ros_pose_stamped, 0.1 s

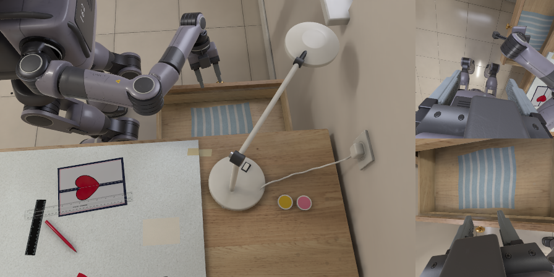R 512 -168 147, 21 -40 -89, -97 -19 -15, 50. L 403 -7 464, 0 0 -100, 0 -100 0, 94. Camera 472 -807 1186, 2 38 -92, 100 -6 -1
right_pose: {position: {x: 0.5116, y: -0.1681, z: 0.1474}, orientation: {x: 0.741, y: -0.629, z: 0.218, w: 0.086}}
right_gripper: {position: 0.0504}
left_pose: {position: {x: 0.4034, y: -0.0067, z: 0.4643}, orientation: {x: 1.000, y: 0.000, z: 0.000, w: 0.000}}
left_gripper: {position: 0.0940}

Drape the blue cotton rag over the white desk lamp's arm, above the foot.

right_pose: {position: {x: 0.4891, y: -0.2026, z: 0.1372}, orientation: {x: 0.764, y: -0.624, z: 0.146, w: 0.080}}
left_pose: {position: {x: 0.4034, y: -0.0068, z: 0.4644}, orientation: {x: 1.000, y: 0.000, z: 0.000, w: 0.000}}
